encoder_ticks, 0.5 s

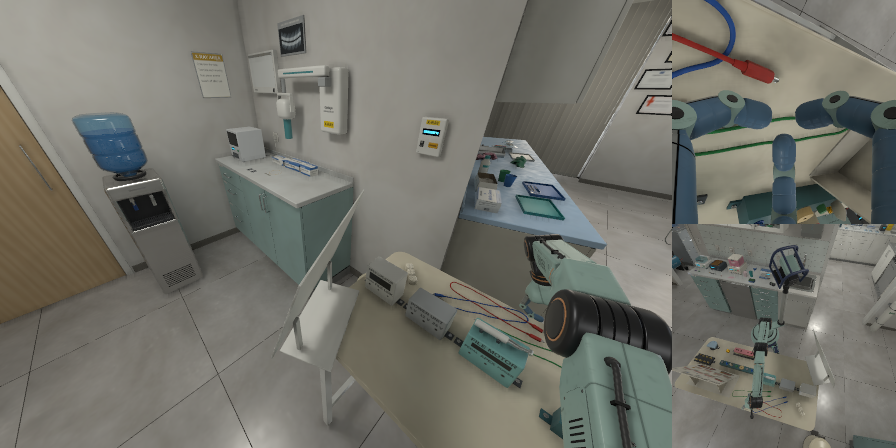R joints 27 58 42 -19 78 114, 529 -389 914, -25 -31 -92, -67 -63 40, 20, tips 0 -18 133, 16 9 133, -15 9 133. Torso joints 250. Base. Camera 63 216 1521, 85 7 -52, 8 -100 0
2356,2705,2522,1829,2941,3344,20,0,-18,133,16,9,133,-15,9,133,250,0,0,2048

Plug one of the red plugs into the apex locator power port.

2355,2708,2518,1828,2944,3344,20,0,-18,133,15,9,133,-15,9,133,250,25,24,2048
